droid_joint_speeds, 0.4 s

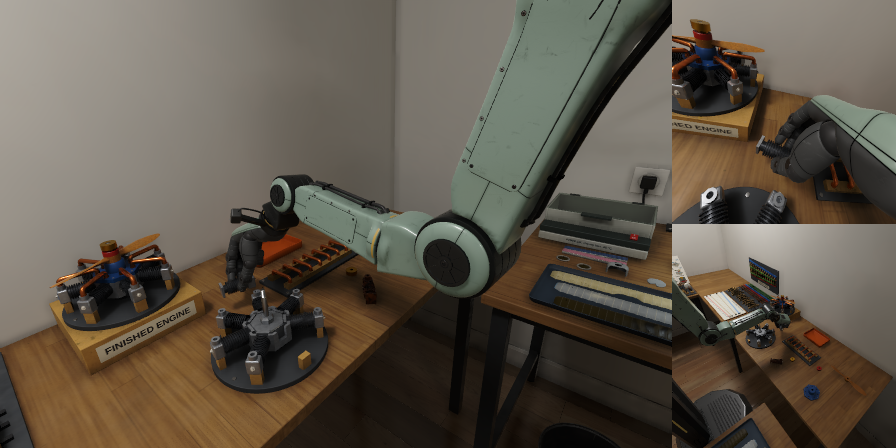R joints 5 11 87 10 -57 17, 680 22 74, 10 33 -94, 96 -29 0, 22, tips 20 34 148, 30 74 150, 8 76 150, -13 48 75. Torso joints 734. Base. Camera 51 380 475, 62 -68 -38, -75 -66 -5

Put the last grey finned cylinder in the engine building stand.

[-0.37, -0.36, 0.90, -0.87, -0.58, 1.26, 0.94, 0.000, 0.000, 0.000, 0.000, 0.000, 0.000, 0.000, 0.000, 0.000, 0.000, 0.003, -0.008, 0.000, 0.000, 0.000, 0.000]
